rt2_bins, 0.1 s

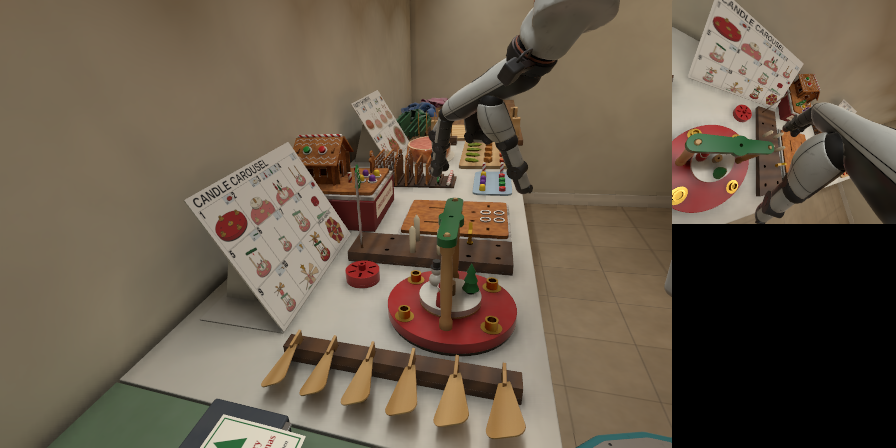R 450 -224 260, -15 -14 -98, 61 -79 2, 136, tips 22 -16 175, 34 147 178, 8 149 178, -14 57 94, -30 56 85. Base. Camera 681 437 485, 3 -91 -41, -100 1 -10

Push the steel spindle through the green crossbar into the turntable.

0 128 128 128 128 128 128 0 128 128 128 128 128 128 128 128 128 128 128 128 128 128 128 112 116 128
